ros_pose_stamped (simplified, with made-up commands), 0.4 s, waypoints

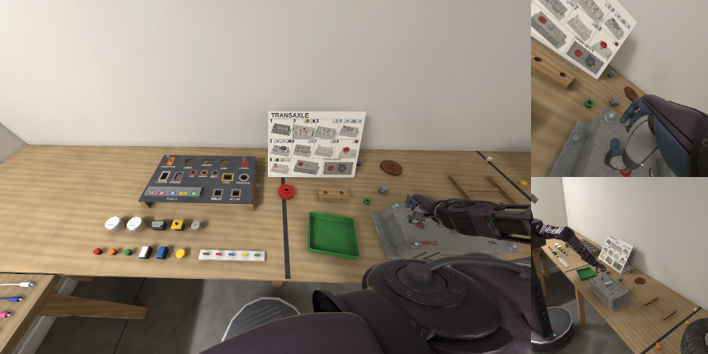R 231 -575 134, 5 -3 -100, 81 -59 6, 16, tips 14 19 91, 14 60 92, 5 36 63, -8 34 56, -18 33 51. Base. Head -20 50. Camera 121 -30 668, 60 -22 -77, -34 -94 0
pose: {position: {x: 0.2314, y: -0.5752, z: 0.1339}, orientation: {x: 0.890, y: 0.455, z: 0.012, w: 0.026}}
gripper: {position: 0.0164}
thumb: {thumb_x: 0.0140, thumb_y: 0.0192, thumb_z: 0.0906}
index: {index_x: 0.0141, index_y: 0.0600, index_z: 0.0917}
middle: {middle_x: 0.0052, middle_y: 0.0364, middle_z: 0.0627}
ring: {ring_x: -0.0084, ring_y: 0.0335, ring_z: 0.0560}
little: {little_x: -0.0182, little_y: 0.0328, little_z: 0.0505}
base: {forward: 0.0000, left: 0.0000, turn_left: 0.000}
head: {pan: -0.349, tilt: 0.873}

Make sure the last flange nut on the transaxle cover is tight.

pose: {position: {x: 0.2709, y: -0.5910, z: 0.1281}, orientation: {x: 0.822, y: 0.569, z: 0.017, w: 0.024}}
gripper: {position: 0.0167}
thumb: {thumb_x: 0.0137, thumb_y: 0.0189, thumb_z: 0.0911}
index: {index_x: 0.0141, index_y: 0.0601, index_z: 0.0917}
middle: {middle_x: 0.0052, middle_y: 0.0364, middle_z: 0.0628}
ring: {ring_x: -0.0084, ring_y: 0.0336, ring_z: 0.0562}
little: {little_x: -0.0178, little_y: 0.0327, little_z: 0.0508}
